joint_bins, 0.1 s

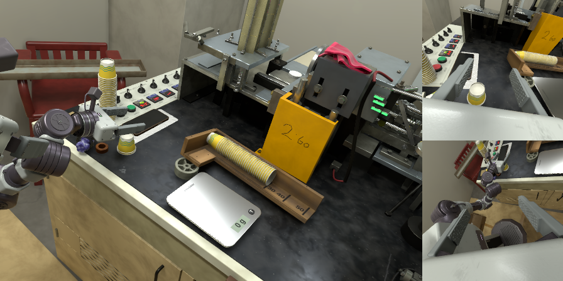R joints 113 29 -47 129 -67 27 -27, 312 56 395, 2 76 -65, 92 -26 -28, 104. L joints 8 21 -2 141 83 -62 126, 470 478 133, 77 59 -23, 60 -80 -6, 76. Torso joints 573. Camera 491 -318 683, 21 77 -60, 98 -13 18

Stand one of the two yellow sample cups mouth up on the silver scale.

128 128 128 129 128 128 128 255 131 105 135 127 128 146 115 186 129
